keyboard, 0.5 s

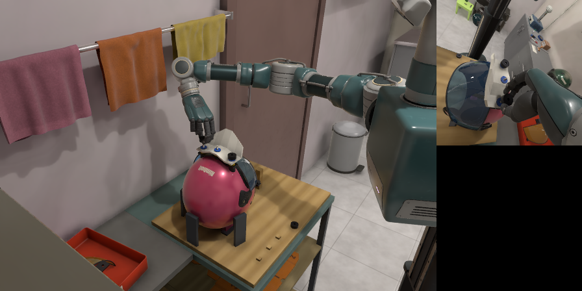R -47 540 994, -1 100 -1, 51 0 -86, 19, tips 15 30 124, 24 63 124, 6 65 125, -10 43 56, -22 42 51. Base. Camera 1639, 0 50 87, 100 0 0

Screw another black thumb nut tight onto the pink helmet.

> f11 s1 x15
